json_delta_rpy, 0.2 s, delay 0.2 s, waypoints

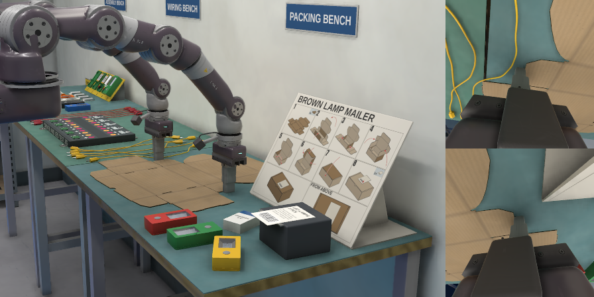R 585 -176 12, -1 0 -100, -1 -100 0, 0. L 585 211 12, -1 0 -100, 0 -100 0, 0. Base. Camera -366 -1501 546, 56 79 -25, 82 -57 0

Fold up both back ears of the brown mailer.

{"right": {"position": {"x": 0.0, "y": 3.4, "z": 3.8}, "rotation": {"roll": 0.2, "pitch": -0.3, "yaw": 0.5}}, "left": {"position": {"x": 0.2, "y": -2.7, "z": -1.3}, "rotation": {"roll": -0.2, "pitch": -0.3, "yaw": -0.1}}, "base": {"forward": 0.2, "left": 0.3, "turn_left": 0.0}}
